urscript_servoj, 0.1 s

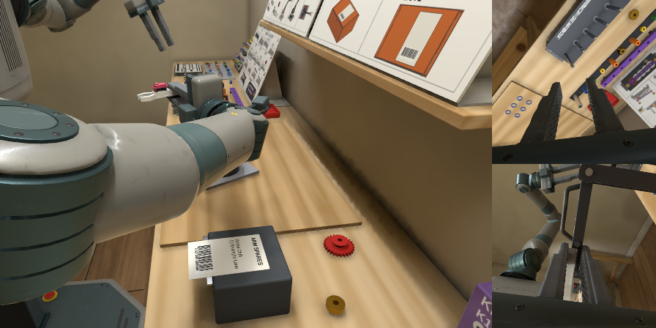R joints 75 42 -97 105 -5 53 -18, 446 8 233, -45 89 0, 1 1 -100, 17. L joints 128 108 -102 134 87 -96 -11, 372 548 247, 37 2 -93, 55 80 24, 36. Torso joints 695. Camera 522 -689 433, 9 88 -47, 99 -10 0
servoj([1.3128, 0.7414, -1.6948, 1.8350, -0.0838, 0.9280, -0.3104]) # right
rq_move(221) # right
servoj([2.2348, 1.8927, -1.7830, 2.3301, 1.5230, -1.6790, -0.1958]) # left
rq_move(183) # left
set_torso([0.695])

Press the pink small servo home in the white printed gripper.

servoj([1.3136, 0.7426, -1.6955, 1.8367, -0.0838, 0.9275, -0.3090]) # right
rq_move(155) # right
